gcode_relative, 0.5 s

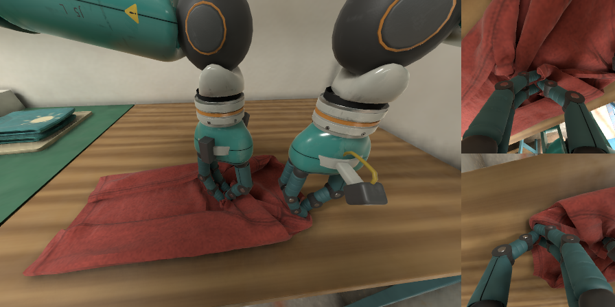R 373 -58 27, 0 0 -100, -22 97 0, 0, tips 0 -7 146, 12 1 147, -12 4 148. L 368 75 22, -1 -3 -100, -28 -96 3, 0, tips 0 7 146, 12 -4 148, -12 -4 146. Base. Head 14 37. Camera 192 21 252, 77 20 -61, 25 -97 0

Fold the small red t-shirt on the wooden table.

T2 G91 G1 X3.0 Y1.1 Z15.3 A0.0 B0.0 C0.0 S0.6
